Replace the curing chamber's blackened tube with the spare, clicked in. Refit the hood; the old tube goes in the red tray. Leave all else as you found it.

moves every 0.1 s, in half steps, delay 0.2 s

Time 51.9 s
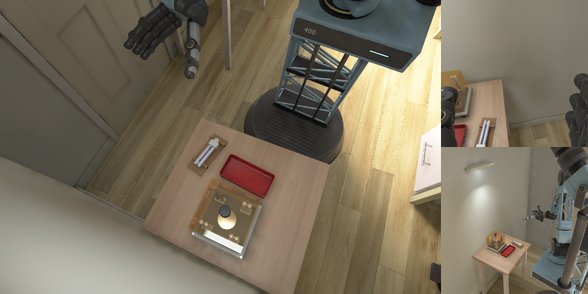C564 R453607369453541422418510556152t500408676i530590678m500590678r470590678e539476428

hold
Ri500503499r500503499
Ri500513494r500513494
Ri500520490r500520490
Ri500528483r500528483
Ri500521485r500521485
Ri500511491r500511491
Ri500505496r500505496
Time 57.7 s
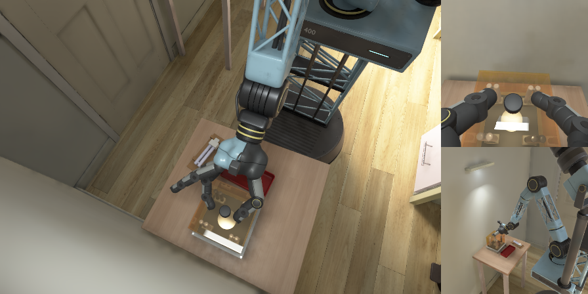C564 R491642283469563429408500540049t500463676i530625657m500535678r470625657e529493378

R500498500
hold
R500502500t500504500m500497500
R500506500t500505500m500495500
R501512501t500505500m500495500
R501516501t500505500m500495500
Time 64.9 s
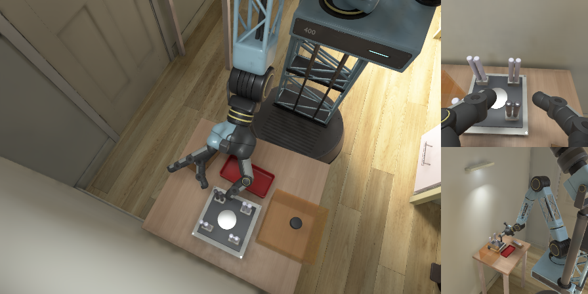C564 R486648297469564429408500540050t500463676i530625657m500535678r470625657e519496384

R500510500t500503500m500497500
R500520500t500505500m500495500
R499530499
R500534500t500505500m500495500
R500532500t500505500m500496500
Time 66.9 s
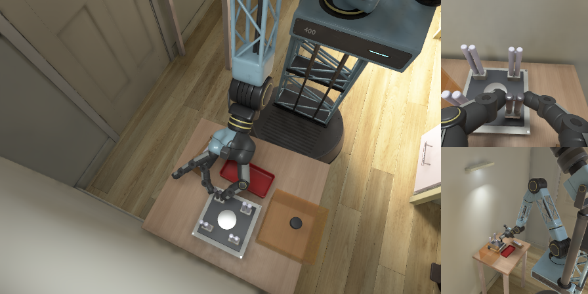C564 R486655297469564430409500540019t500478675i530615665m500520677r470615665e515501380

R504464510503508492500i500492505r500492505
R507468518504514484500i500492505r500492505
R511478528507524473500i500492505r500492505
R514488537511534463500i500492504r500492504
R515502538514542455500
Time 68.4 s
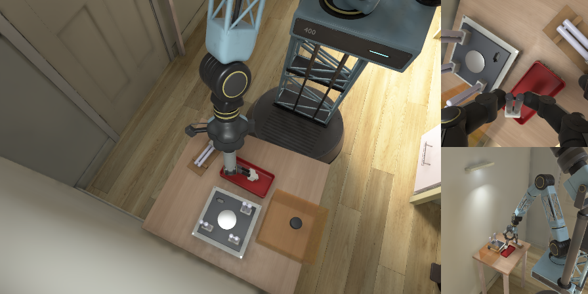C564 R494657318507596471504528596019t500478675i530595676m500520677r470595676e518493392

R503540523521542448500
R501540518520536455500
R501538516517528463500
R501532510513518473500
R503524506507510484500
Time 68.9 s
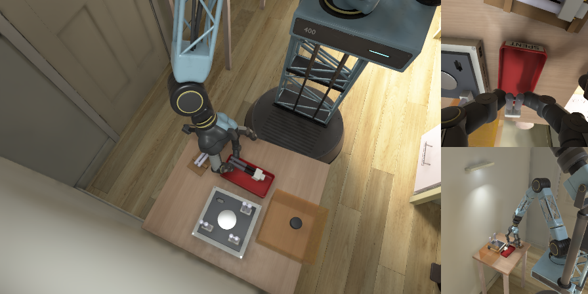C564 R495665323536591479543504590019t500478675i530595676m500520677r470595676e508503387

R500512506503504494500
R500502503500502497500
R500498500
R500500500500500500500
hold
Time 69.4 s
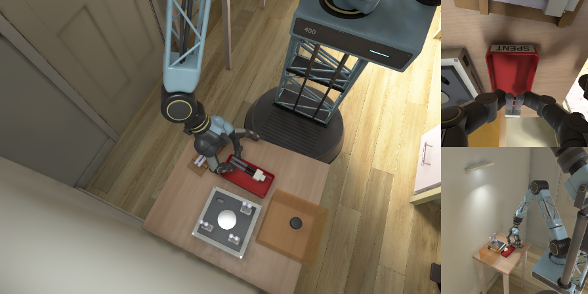C564 R496669324544587480549495587019t500478675i530595676m500520677r470595676e502509384

R500502500
R500508500
R501516499
R504526499
R504536499e479526496
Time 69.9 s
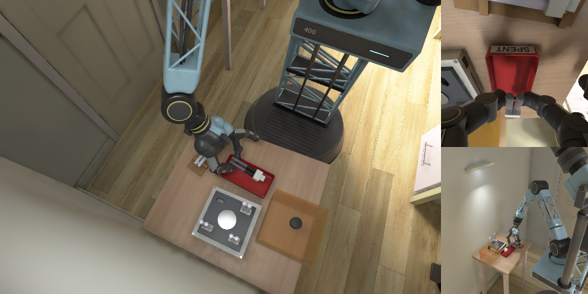C564 R496671324544588481549495587019t500478675i530595676m500520677r470595676e501510384

R503542500
R500538500
R501530499
R501522499
R501514501
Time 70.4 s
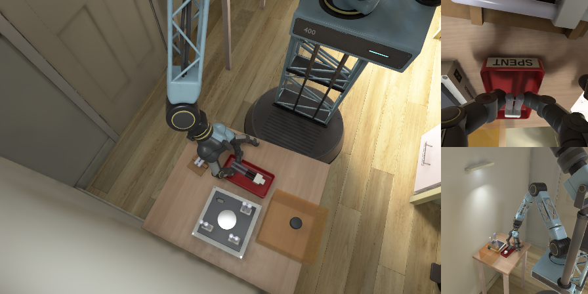C564 R496680323544588481549495587019t500478675i530595676m500520677r470595676e496517382

R501506501
hold
hold
R500500500t500510497m500485495
Rt500501500m500499500
Rt500499500m500501500
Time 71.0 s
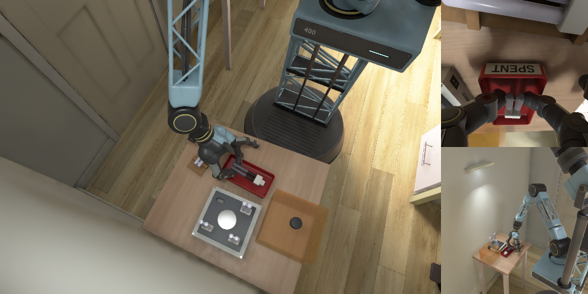C564 R496682323544588481549495587020t500478675i530595676m500520677r470595676e495518381

hold
Rt500499499
Rm500500499
Rt500498499m500501499
Rt500498500
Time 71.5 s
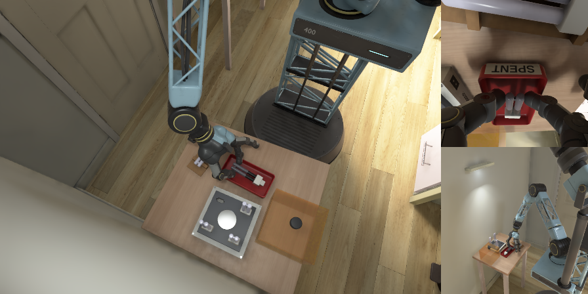C564 R496682323544588481549495587024t500475675i530595676m500523678r470595676e495518381

R500496500
R500490500i500505497m500501500r500505497
R496480501501494499500t500499501i500516491m500501501r500516491
R490472504500488497500i500517491m500501501r500517491
R482470504501476496500t500499501i500520487m500501501r500520487
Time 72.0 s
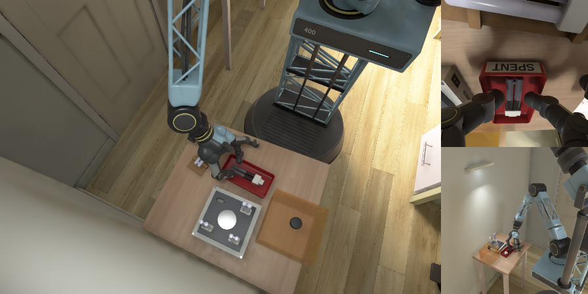C564 R496680324545588481548494588027t500474675i530601673m500524677r470601673e496517381

R472470508501464493500i500515489r500515489
R466476508503450489500
R460486511503438486500i500506495r500506495e476546476
R459496513500432486500
R460500511497430486500
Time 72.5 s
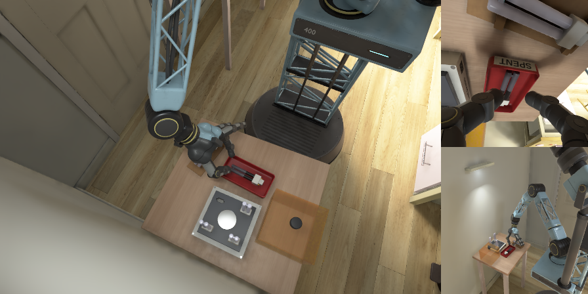C564 R489673326554584500514491599029t500473676i530623658m500525678r470623658e495521378

R463500511496428487500i500501499r500501499
R465502510496428490500
R463504511494428491500
R462506513494430494500e497528475
R462506513494436497500e501520479
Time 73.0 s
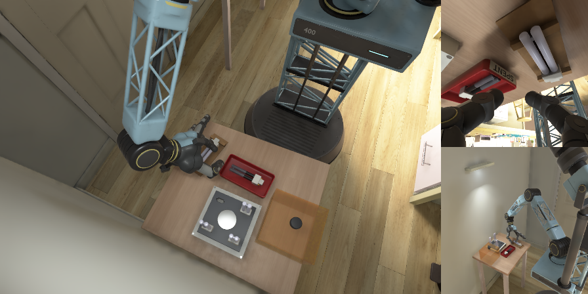C564 R479673330553579531453496588029t500473676i530624657m500525678r470624657e491533370

R466508514496444499500e504514482
R473510513497458500500
R477508508499472501500
R486506506500484500500
hold
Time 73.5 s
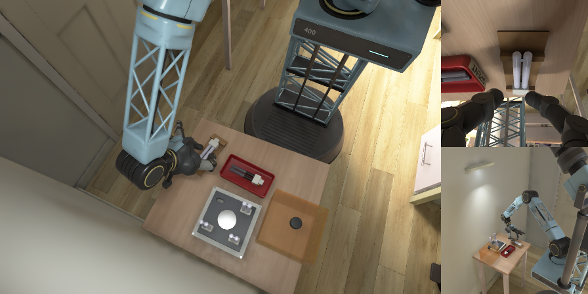C564 R471674333538580547422500562029t500473676i530624657m500525678r470624657e492536367

hold
hold
R499506499499500501500t500498500m500502500
R496512496499502501500t500497500m500504500
R494520494499502501500t500497500
R494528494m500502500
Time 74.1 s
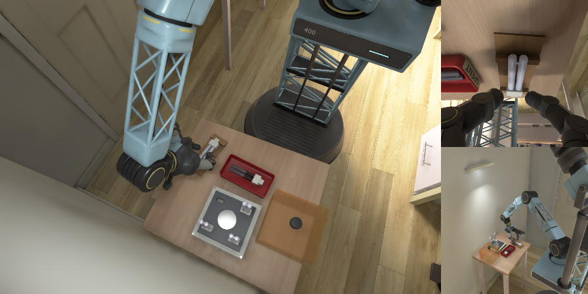C564 R470675334535580549419500558030t500472676i530624657m500525678r470624657e492537365

R496532496499500501500
R497530497
R499522499
R500516500
hold
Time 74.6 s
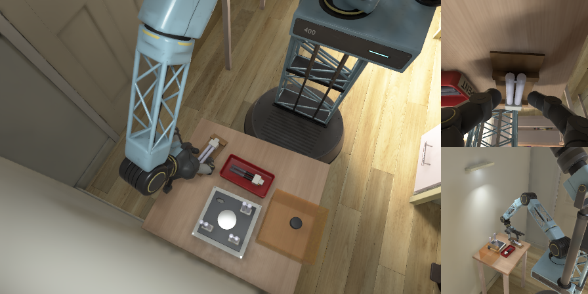C564 R469683332535581548419500559036t500470676i530624657m500529678r470624657e490543363

hold
hold
R501500501501500499500t500504500m500496500
Rt500505500m500495500
R501500501501500499500t500505500m500495500
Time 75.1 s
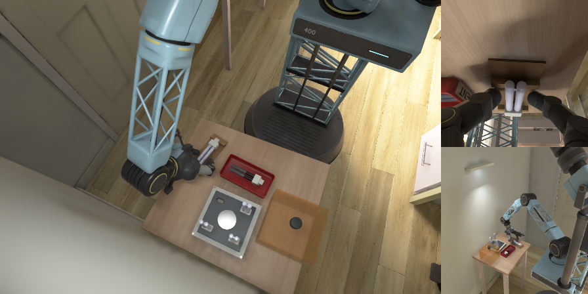C564 R469684333535581548419500559035t500470676i530624657m500528678r470624657e490543363

Rt500505500m500495500
Rt500505500m500495500
Rt500505500m500495500
Rt500504499m500494498
Rt500511496i500495504m500483493r500495504
Rt500518492i500493506m500472487r500493506
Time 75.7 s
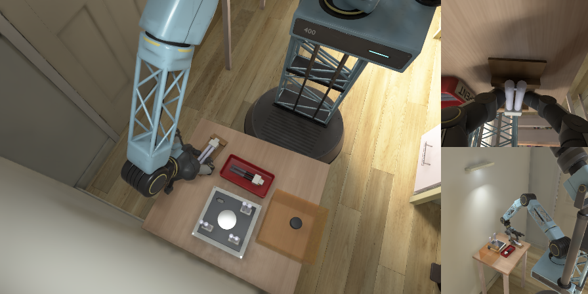C564 R469684333536580548419500559022t500477676i530624657m500522679r470624657e490544363

Rt500520491i500492506m500469485r500492506
R500496500t500521491i500492506m500469485r500492506
R500488500t500520492i500492506r500492506
R501472499497500503500i500492505r500492505e503474514
R503458494491500506500i500492505r500492505
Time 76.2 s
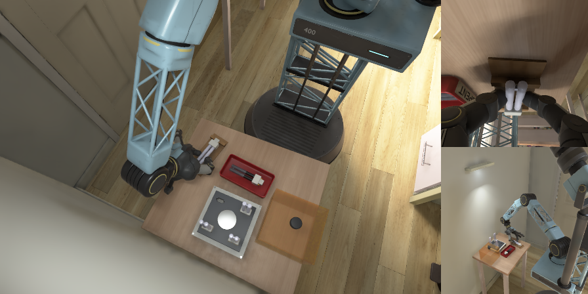C564 R469683333536580548419500559019t500478675i530614665m500520678r470614665e490543363

R506442489479498510500i500492505r500492505
R513436482469498514500i500492505r500492505
R517434475458496520500i500492504r500492504e532388578
R520440469450496524500i500492504r500492504e537388588
R520450466446494528500i500493503r500493503e544394586
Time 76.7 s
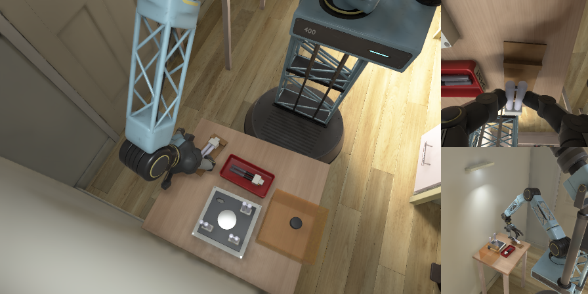C564 R471670329526591531418504557019t500478675i530601673m500520678r470601673e496523374

R521458465445494530500
R524464465445496530500
R521468465446496528500
R520474466449496528500
R520478466452494528500
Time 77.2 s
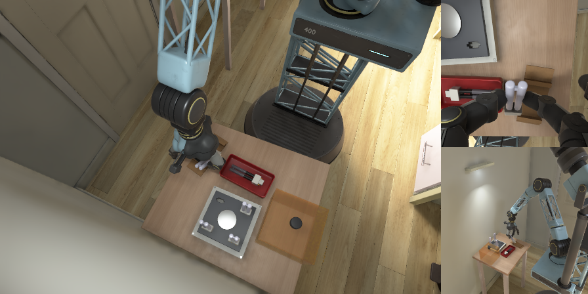C564 R475661320503600491414507551019t500478675i530595676m500520678r470595676e505504389

R520480466453496527500
R521482465453496527500
R524486459455496525500
R526488455456496527500e499510479
R524494453459498527500e476528476
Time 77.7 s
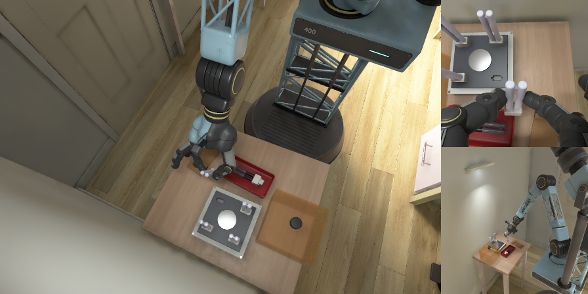C564 R480655310482586452410506544019t500478675i530595676m500520678r470595676e514495395

R521504456463498525500
R518512462470498521500
R516522470482500513500
R509524483490500504500
R503520492496500501500
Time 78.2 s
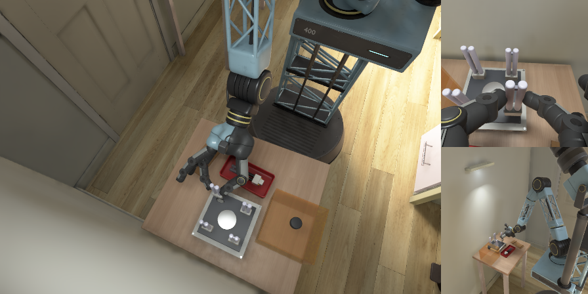C564 R486655298468562428409500540019t500478675i530595676m500520678r470595676e509503385

R499512499
hold
R500502500
hold
hold
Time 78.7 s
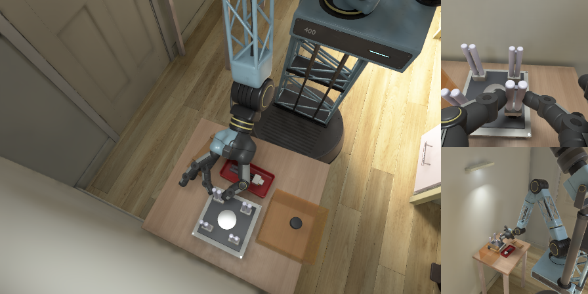C564 R486658297468560427409500540019t500478675i530595676m500520678r470595676e506506383

R501500501
R501502501
R501502501
R501504501499500501500
R503506503
R503508503
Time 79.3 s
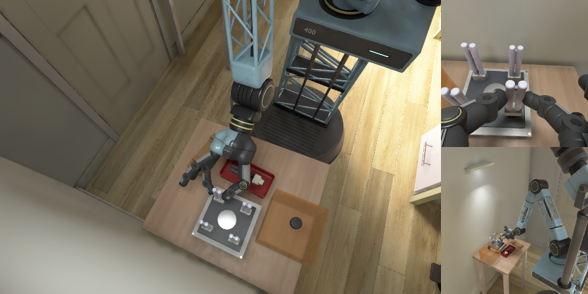C564 R486658297468560427409500540019t500478675i530595676m500520678r470595676e506507383

R501510501
R501512501
R501514501
R500514500
R500514500
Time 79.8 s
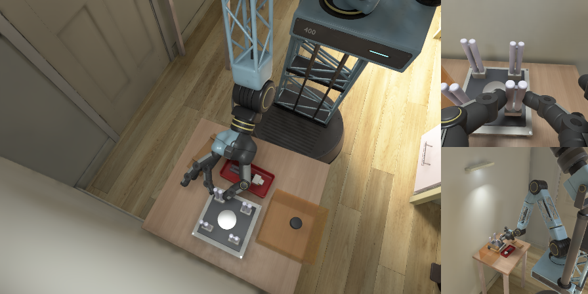C564 R487660298467560427409500540019t500478675i530595676m500520678r470595676e505508382

R500512500
R500508500
R500504500
hold
hold
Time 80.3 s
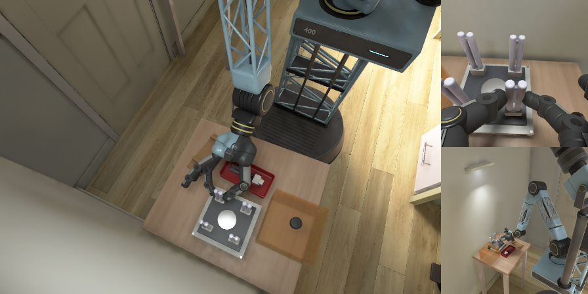C564 R487663298467559427409499540019t500478675i530595676m500520678r470595676e503511380

R501504501
R501506501
R500508500
R500512500
R500512500
R501514501
R501516501
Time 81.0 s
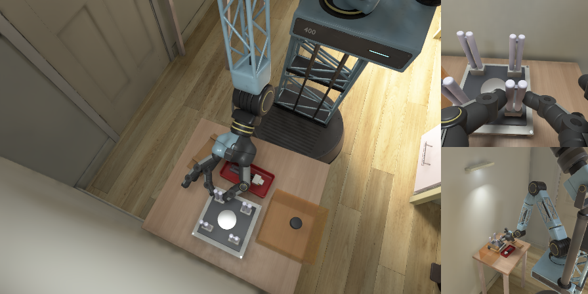C564 R487664298467559426409499540019t500479675i530595676m500520677r470595676e502512380

hold
R501512499
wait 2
R501508499
R501504499
R501500499
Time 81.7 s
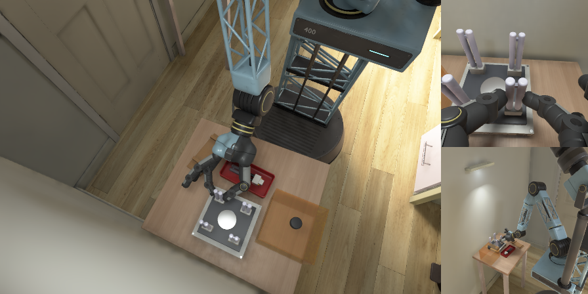C564 R487664298467559426409499540018t500479675i530595676m500520677r470595676e502512380

R501496499
R501492499
R501490499
R501490499
hold
